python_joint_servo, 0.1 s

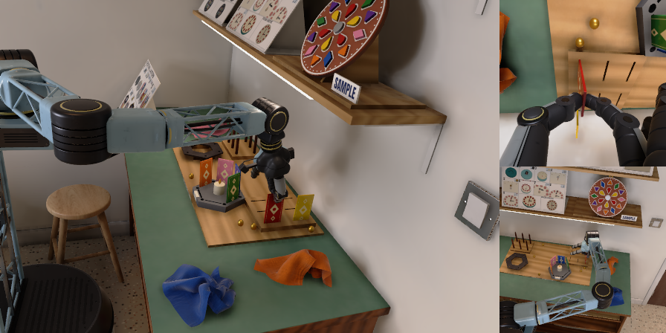R joints 69 88 89 89 92 -72 107, 805 -302 128, 27 11 -96, -6 99 10, 0, tips 0 -11 175, 30 116 164, 0 9 177, -30 113 167. Torso joints 568. Base. Camera 356 -1284 748, 30 84 -45, 95 -28 12
arm.servo_j([1.197, 1.544, 1.553, 1.546, 1.611, -1.260, 1.868])
arm.gripper.move(0.000)
arm.move_thumb(0.000, -0.011, 0.175)
arm.move_index(0.030, 0.116, 0.164)
arm.move_middle(0.000, 0.009, 0.177)
arm.move_ring(-0.030, 0.113, 0.167)
torso.move(0.568)
base.move(0.000, 0.000, 0.000)

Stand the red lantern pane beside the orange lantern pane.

arm.servo_j([1.213, 1.524, 1.575, 1.567, 1.647, -1.283, 1.811])
arm.move_thumb(0.000, 0.021, 0.155)
arm.move_index(0.030, 0.109, 0.169)
arm.move_middle(0.000, -0.040, 0.140)
arm.move_ring(-0.030, 0.109, 0.170)
